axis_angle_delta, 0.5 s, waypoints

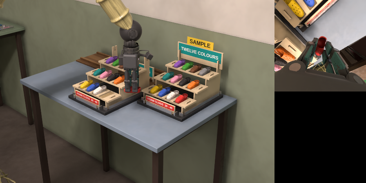R 640 -480 126, 0 0 -100, -75 -67 0, 26. Base. Camera -283 -1617 793, 58 69 -43, 76 -65 -2

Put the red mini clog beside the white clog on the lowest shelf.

position: -3.0 7.5 1.6; rotation: 0.00 0.00 1.00 33.4; gripper: 2.3
base: 0.0 0.0 0.0
